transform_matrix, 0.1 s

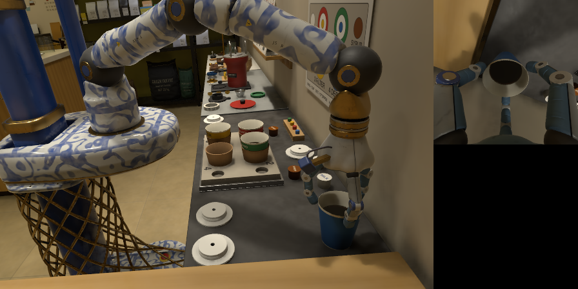R 576 -352 89, 0 0 -100, 5 100 0, 78, tips 0 -46 146, 41 24 147, -41 24 146. Base. Camera 369 -808 453, -3 90 -43, 100 -1 -9
matrix: -0.999 0.048 -0.001 0.576 0.048 0.999 -0.002 -0.352 0.001 -0.002 -1.000 0.089; gripper: 0.078; thumb: 0.000 -0.046 0.146; index: 0.041 0.024 0.147; middle: -0.041 0.024 0.146
base: 0.000 0.000 0.000

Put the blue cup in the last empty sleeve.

gripper: 0.072; thumb: 0.000 -0.046 0.147; index: 0.037 0.021 0.147; middle: -0.037 0.021 0.146
